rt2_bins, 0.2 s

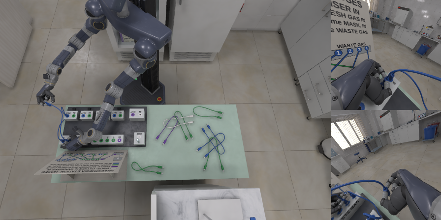R 675 -107 891, 37 75 -54, 90 -44 0, 3, tips 17 33 107, 18 57 108, 7 45 63, -10 43 55, -22 42 51. L 745 130 825, 21 -79 -58, -97 -25 -1, 3, tips 18 -33 107, 18 -58 108, 6 -45 62, -10 -43 56, -22 -42 51. Base. Camera 500 709 1963, -29 -22 -93, -68 73 4

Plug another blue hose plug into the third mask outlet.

0 128 128 128 128 128 128 255 128 128 128 128 128 128 128 128 128 128 128 128 128 128 128 127 130 126 152 133 128 255 128 130 129 127 126 129 128 128 128 128 128 128 128 128 128 128 128 128
